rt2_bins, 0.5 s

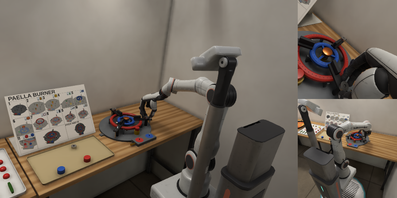R 554 -30 85, 4 1 -100, 96 27 4, 22, tips 21 44 177, 34 89 178, 9 86 178, -14 57 94, -30 56 85. Base. Camera -480 796 760, 72 -57 -39, -58 -81 12

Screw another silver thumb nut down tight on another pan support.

0 127 128 128 128 128 82 255 132 164 113 125 110 121 127 113 120 128 128 124 129 128 124 128 128 128
